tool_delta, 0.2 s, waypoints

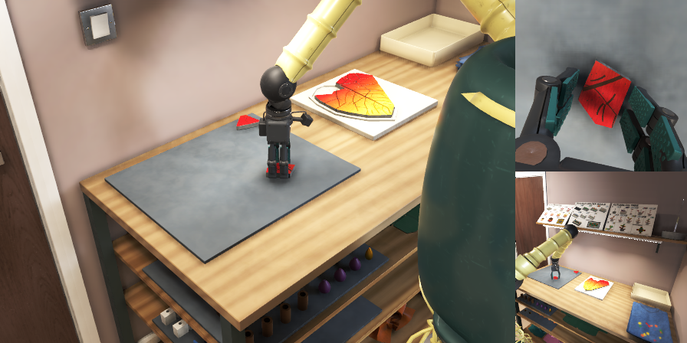R 32 821 1244, 0 100 0, -11 0 -99, 61. Base. Camera 855, -2 56 83, 100 3 0

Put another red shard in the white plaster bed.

R499500500500500500478 B500500500
